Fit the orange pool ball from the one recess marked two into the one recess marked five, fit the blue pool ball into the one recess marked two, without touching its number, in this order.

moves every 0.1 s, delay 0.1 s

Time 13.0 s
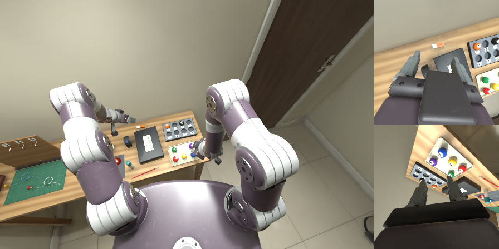C555 R512688340479587545444527422050e524567316 L405685388509585552599500483080e418578325

R497527498492532513500
R497526499493529512500
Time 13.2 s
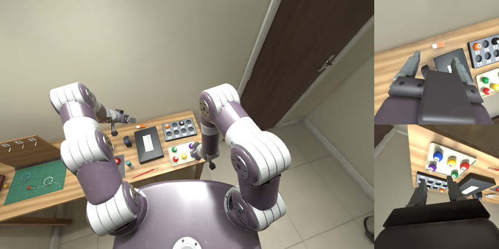C555 R511696340482588544420513442050e519576319 L404685388509585552599500483080e417578325

R499525499494526510500
R500520498496518507500
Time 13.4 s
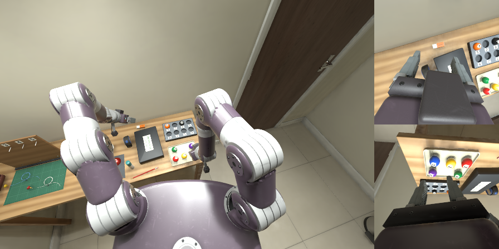C555 R511701340484588544411506455050e517579320 L405685388509585552599500483080e418577325

R500515498498511504500
R500508499499505502500
